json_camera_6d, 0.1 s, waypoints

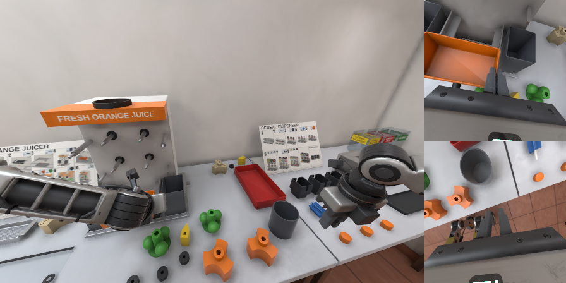R 310 214 375, -2 83 55, 100 -4 9, 15. L -200 208 473, -16 35 92, 97 -10 21, 2. Base. Camera 543, 0 -91 -42
{"right": {"position": [0.310, 0.214, 0.375], "rotation": [-0.095, -0.552, 0.828, 0.995, -0.039, 0.088], "gripper": 0.015}, "left": {"position": [-0.200, 0.208, 0.473], "rotation": [-0.171, -0.930, 0.326, 0.972, -0.104, 0.212], "gripper": 0.002}, "base": [0.000, 0.000, 0.000]}

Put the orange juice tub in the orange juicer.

{"right": {"position": [0.310, 0.214, 0.374], "rotation": [-0.095, -0.552, 0.828, 0.995, -0.039, 0.088], "gripper": 0.015}, "left": {"position": [-0.205, 0.204, 0.493], "rotation": [-0.171, -0.930, 0.325, 0.972, -0.105, 0.213], "gripper": 0.000}, "base": [0.000, 0.000, 0.000]}
